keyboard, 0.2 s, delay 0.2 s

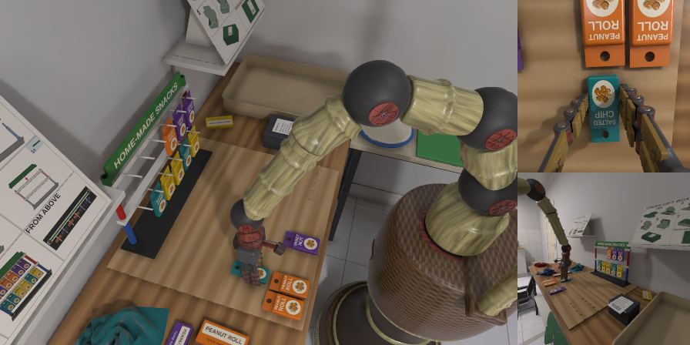R 14 1019 494, 9 100 -3, -30 0 -95, 46. Base. Camera 1832, 2 76 65, 100 -2 0

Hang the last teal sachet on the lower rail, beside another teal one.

> a7 r24 w3 i1 j3 x1
